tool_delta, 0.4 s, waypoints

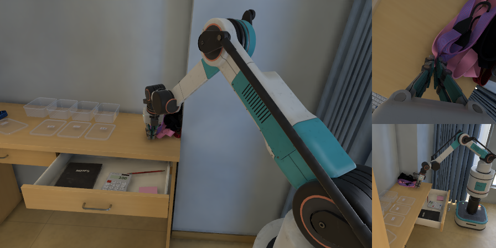R -120 564 1008, -10 94 33, 95 0 31, 7. Camera 1341, 4 44 90, 100 -9 0

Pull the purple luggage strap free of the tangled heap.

R437468471497499509501
